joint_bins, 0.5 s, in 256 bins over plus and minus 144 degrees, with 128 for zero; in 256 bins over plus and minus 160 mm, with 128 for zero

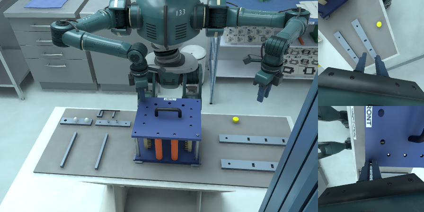R joints 101 31 -100 114 -83 82 156, 385 -81 175, -1 0 -100, 97 25 -1, 8. L joints 107 73 -99 105 -83 96 81, 418 381 229, 0 1 -100, -75 66 0, 26. Torso joints 447. Base. Camera 1233 100 901, -74 -10 -67, -10 99 -4

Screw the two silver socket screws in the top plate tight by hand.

128 128 128 128 128 128 129 61 128 128 128 128 128 128 129 61 128 128 128 128
